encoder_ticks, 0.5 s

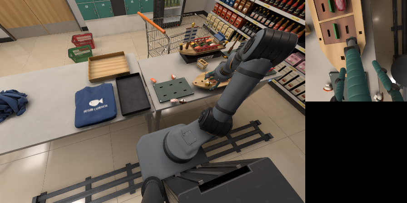R joints 79 -34 22 120 8 19 -3, 402 -443 103, 31 -23 -92, -83 -54 -15, 89. Torso joints 723. Base. Camera 5 148 726, 50 -16 -85, -30 -95 0
2945,1667,2301,3410,2138,2260,2014,89,723,0,0,2048

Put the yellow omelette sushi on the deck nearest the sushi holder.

3051,1557,2338,3388,2295,2247,1850,89,723,0,0,2048
